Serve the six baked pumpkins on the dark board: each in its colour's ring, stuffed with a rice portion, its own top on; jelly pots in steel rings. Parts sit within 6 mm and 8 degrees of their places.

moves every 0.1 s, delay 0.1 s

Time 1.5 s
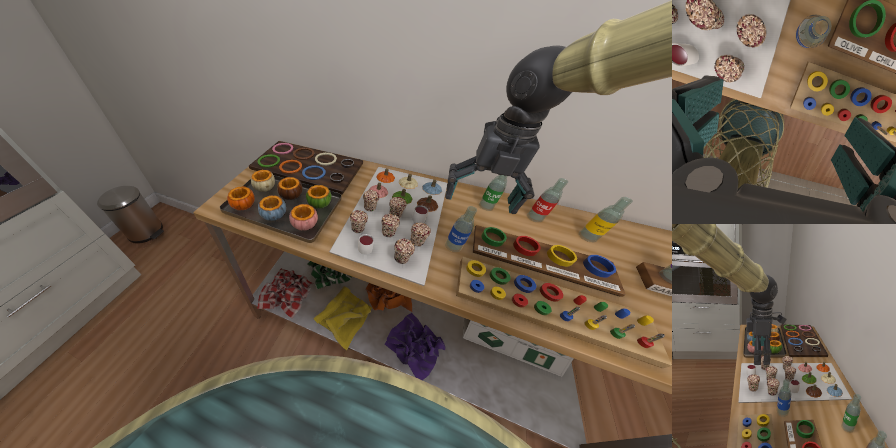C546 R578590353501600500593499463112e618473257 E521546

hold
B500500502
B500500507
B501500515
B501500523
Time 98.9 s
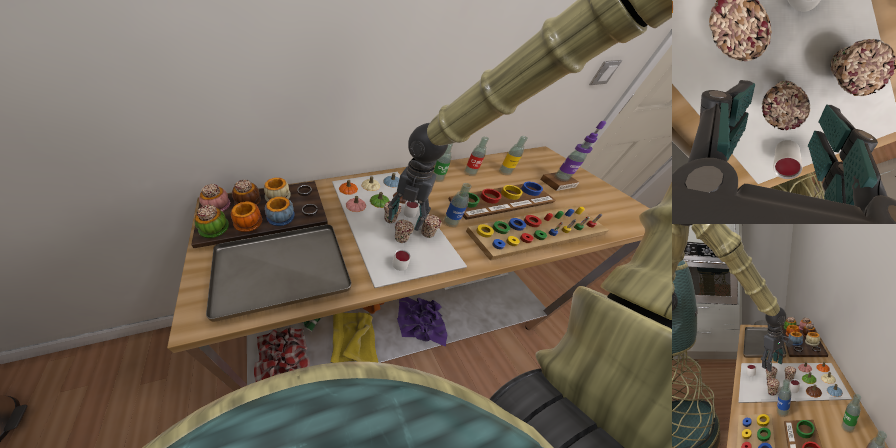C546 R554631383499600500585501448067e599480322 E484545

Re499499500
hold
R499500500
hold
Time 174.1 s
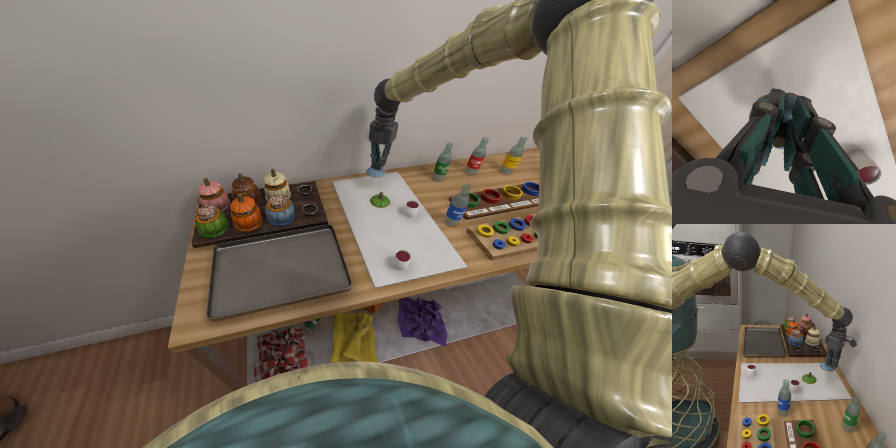C546 R536625450500600500585500448012e580508355 E484545

R452491476e477483494
R451489476e476484494
R452490475e475485494
R453491475e474486494
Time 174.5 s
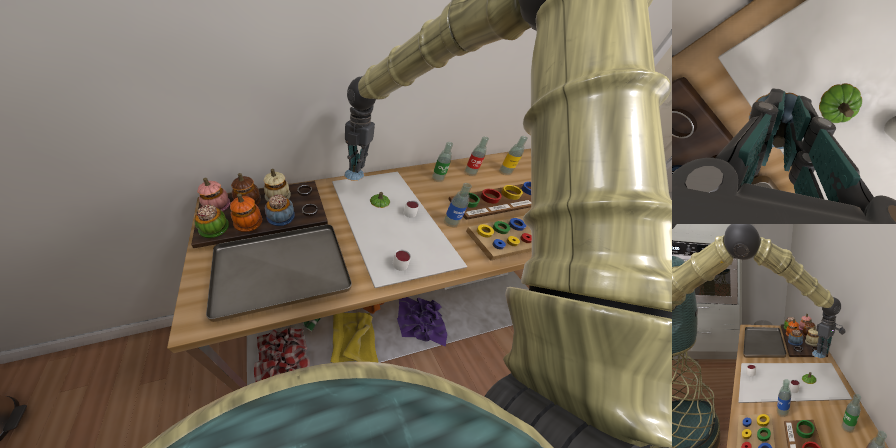C546 R515621440500600500585500448012e569501353 E484545

R453491476e474487494
R452491475e473488494
R452491475e472489493
R452490475e472490493
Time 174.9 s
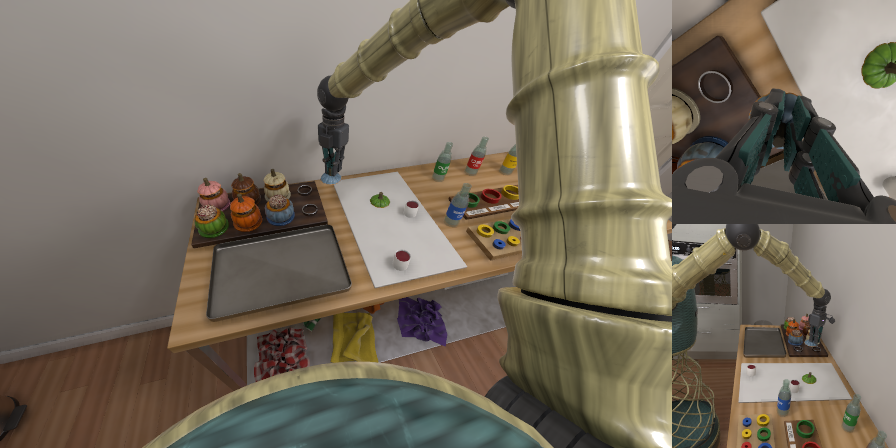C546 R495618429500600500585500448012e557495350 E484545

R453490476
R453491476
R452492475
R452494476e472496494
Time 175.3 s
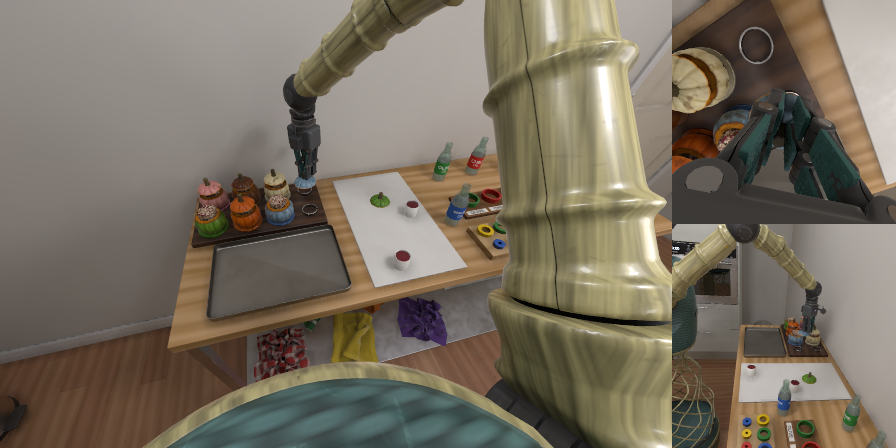C546 R474614419500600500585500448012e543490346 E484545

R457497478
R464501482
R475505487
R486507492
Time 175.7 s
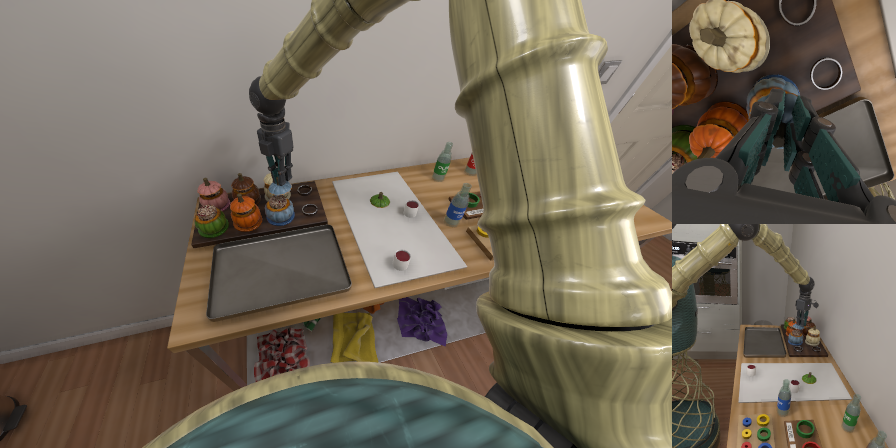C546 R458614411500600500585500448012e532490344 E484545

R495505497
hold
hold
hold
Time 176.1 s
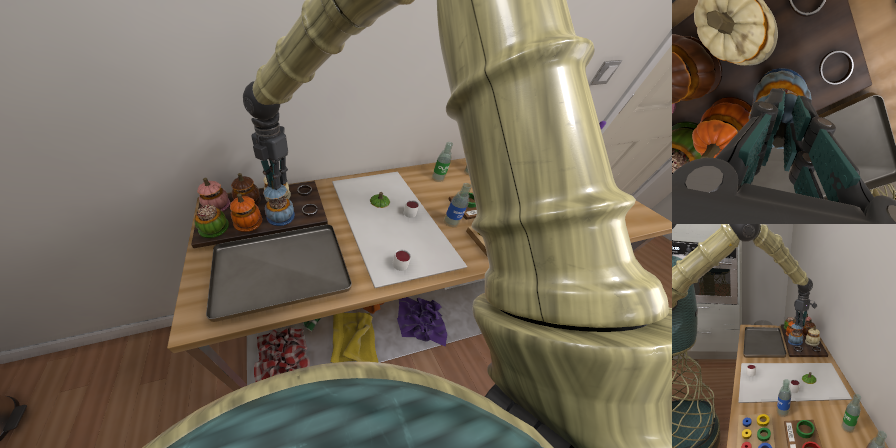C546 R457615411500600500585500448012e531491344 E484545

hold
R500500500
hold
R501501500
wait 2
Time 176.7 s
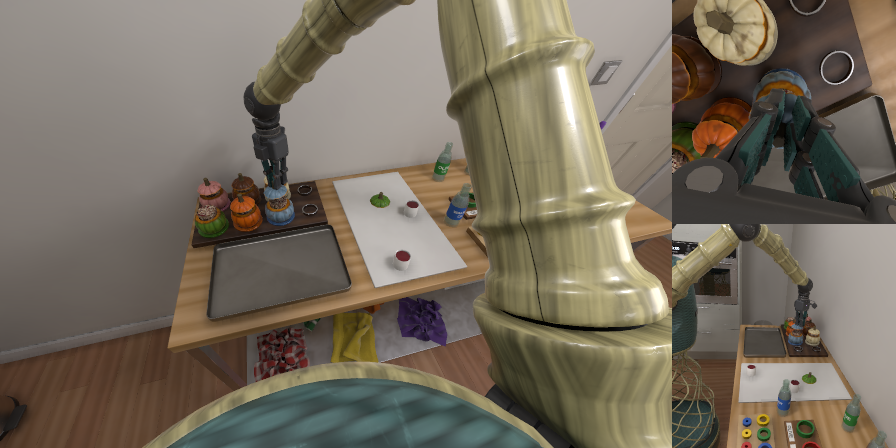C546 R457616411500600500585500448012e531491344 E484545

R500499500
hold
R499503500
R499511499
R500516499
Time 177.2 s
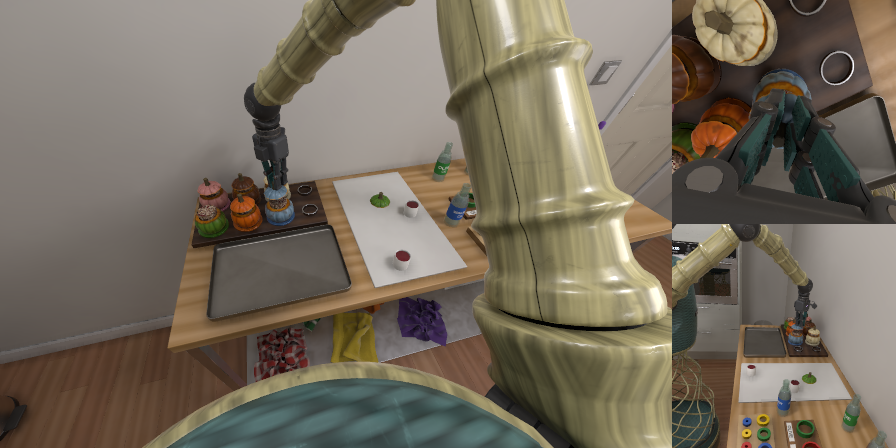C546 R457618411500600500585500448012e530492345 E484545

R500514500
R500509500e501506505
R500504499e502504504
R500502499500500500518e501502502
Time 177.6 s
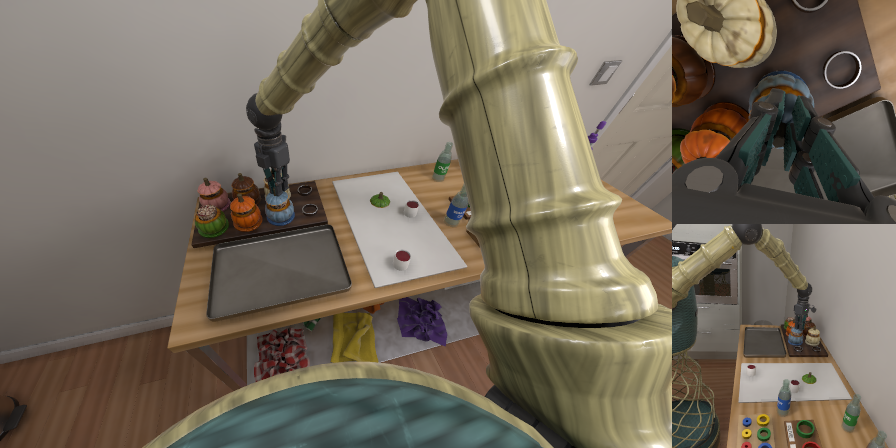C546 R457622411500600500585500448012e530494347 E484545

Re500500501
hold
hold
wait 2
R500491500
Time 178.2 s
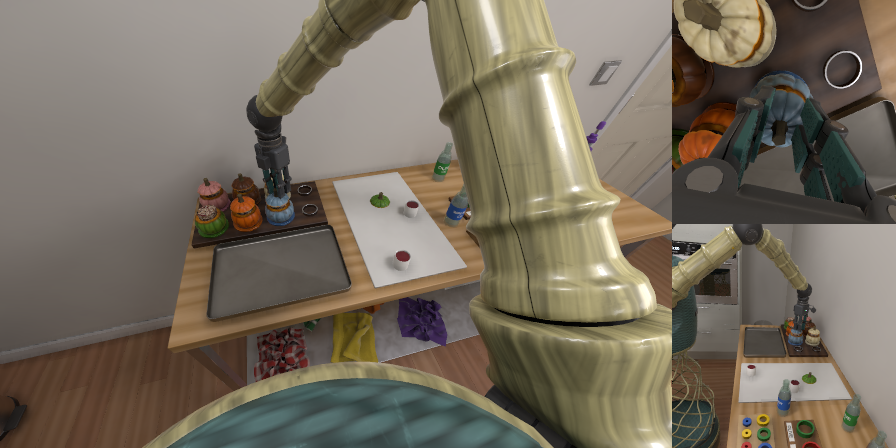C546 R457623411500600500585500448030e530494347 E484545

R501482500
R504476501
R510476502500500500504
R524485507
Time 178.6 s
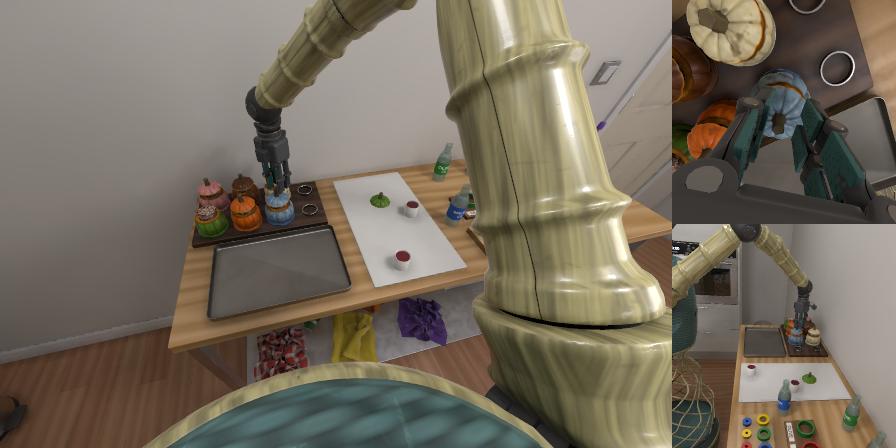C546 R458615411500600500585500448030e533490344 E484545

R538498510e529498502
R546506513
R549510513
R550511513e533504505
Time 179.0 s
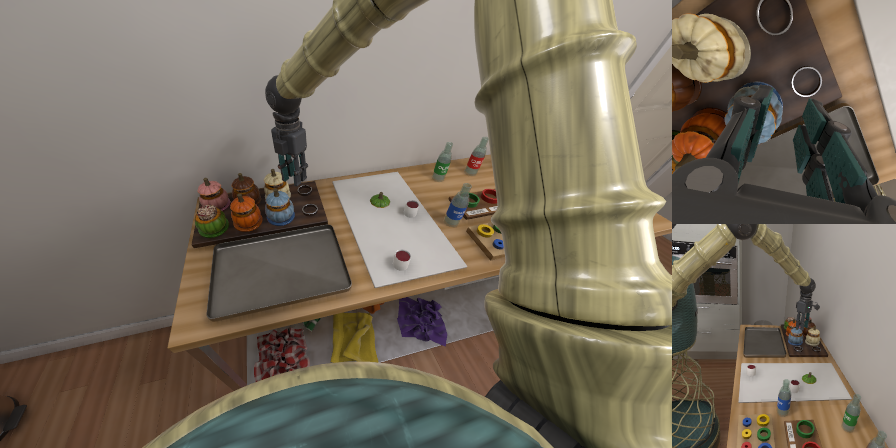C546 R475614415500600500585500448034e546489345 E484545

R549512512e534506506
R550513514
R551513514
R550512513e532507503
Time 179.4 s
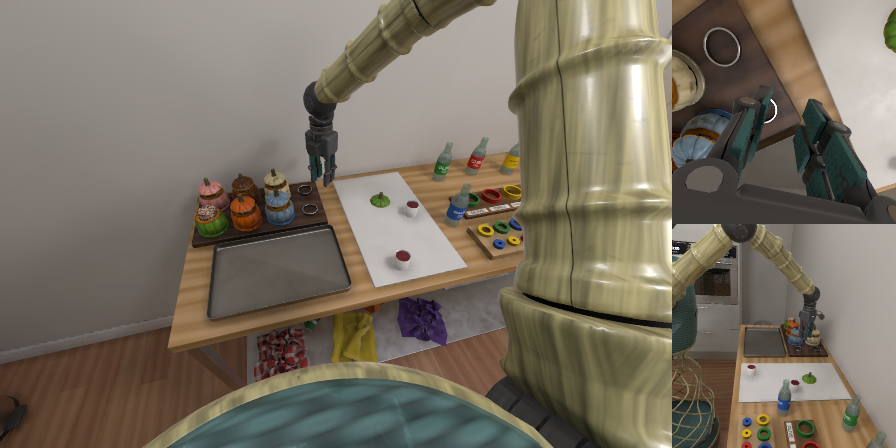C546 R497620421499600500585500448034e561492347 E484545

R550511512e533509503
R550512513e532509502
R550512514e530510502
R549511513e530510501
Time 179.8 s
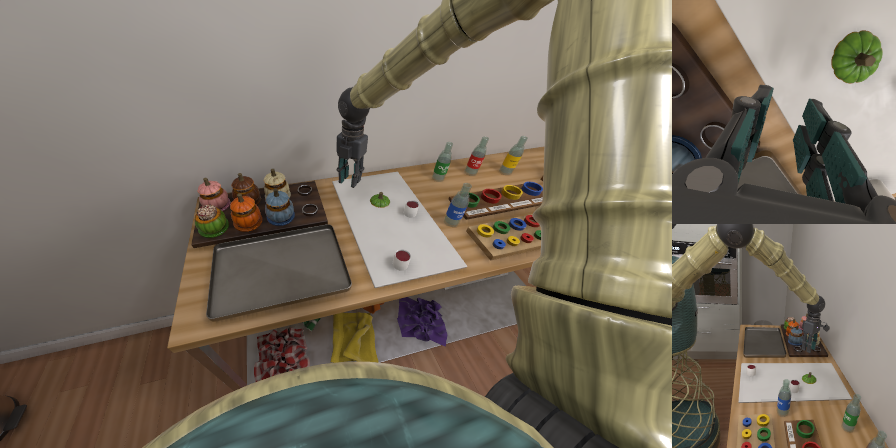C546 R519625427500600500585500448034e575496348 E484545

R549512512e529511501
R545514512e526512502
R539517511
R525517507
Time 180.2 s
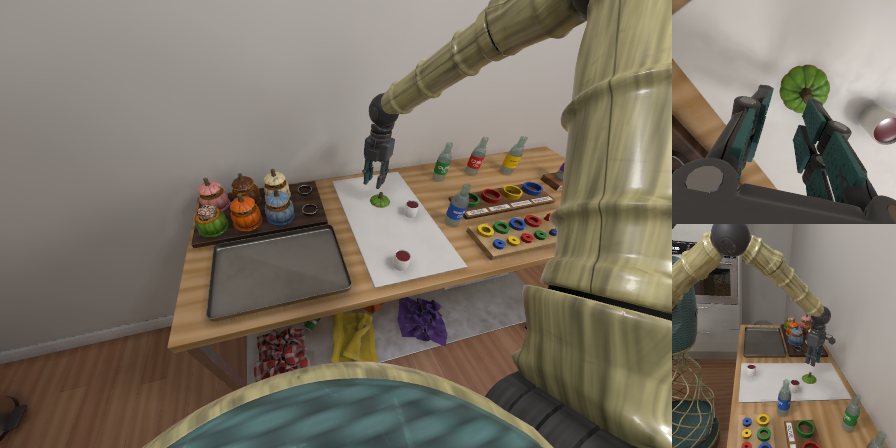C546 R539631432499600500585500448034e587501349 E484545

R512515503
R503508501
hold
hold
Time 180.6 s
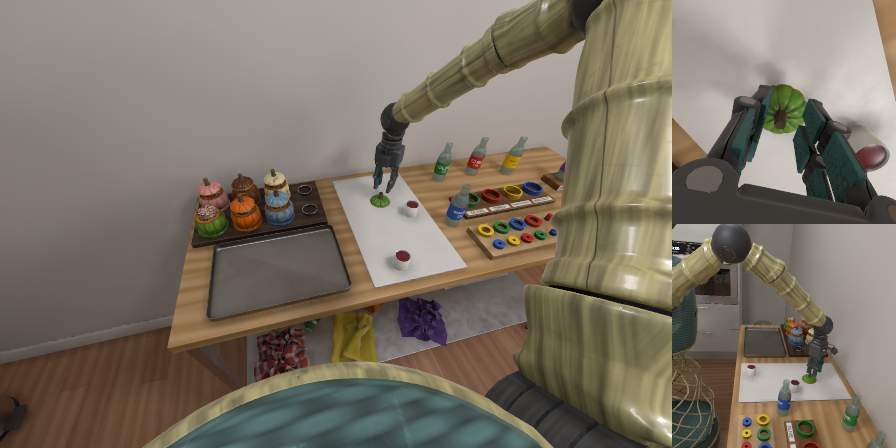C546 R545637433500600500585500448034e588504350 E484545

R500499499
hold
R499499499
hold
R499499499
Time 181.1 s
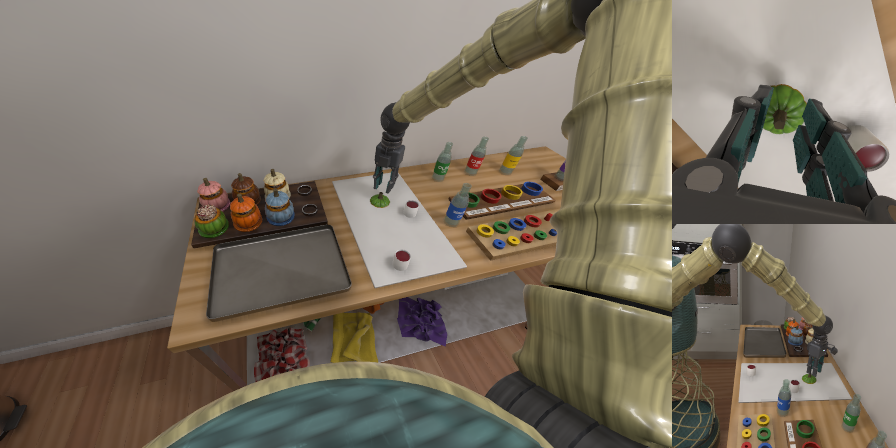C546 R545636433500600500585500448034e588503350 E484545

hold
hold
R500505499
R500511499
R500515499
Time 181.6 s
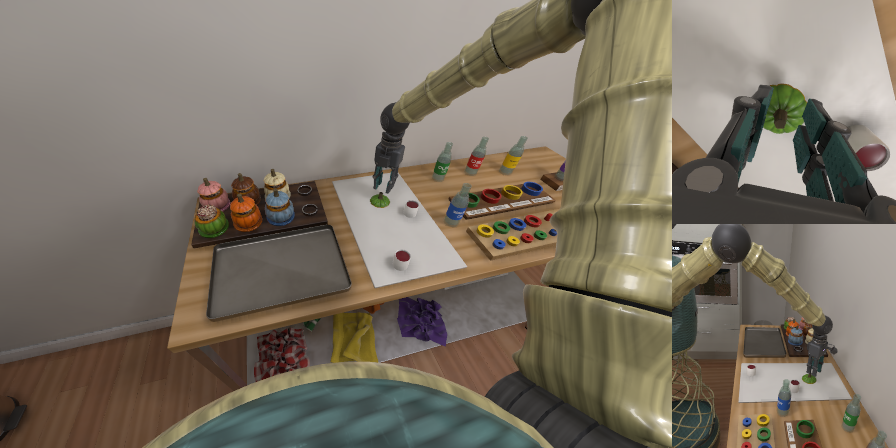C546 R545638433500600500585500448034e587504351 E484545

R499516500
R499514499e501508505
R500509499
R500504500
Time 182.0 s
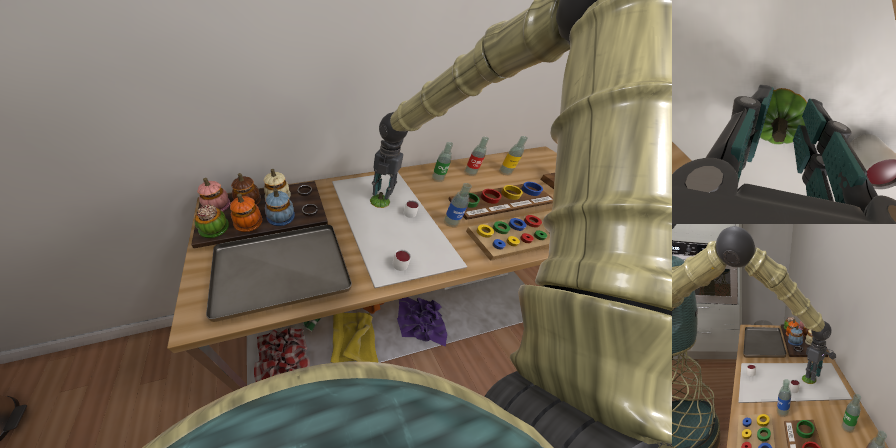C546 R545644433500600500585500448034e587508353 E484545

hold
hold
R500499499500500500477
hold
